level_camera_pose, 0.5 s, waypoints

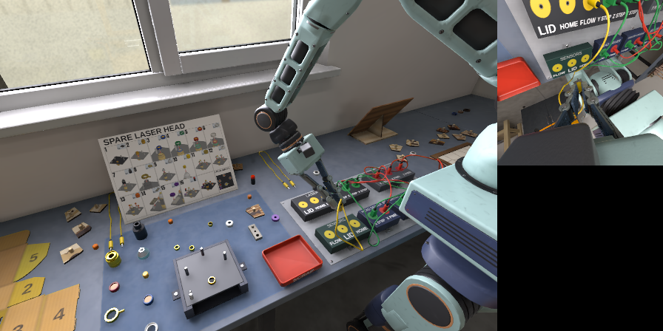R 210 453 481, 59 72 -37, 75 -31 59, 10. Base. Camera 587, -2 57 82, 100 4 0
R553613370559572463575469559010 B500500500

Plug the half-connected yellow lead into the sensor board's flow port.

R548627367549572451572498569000
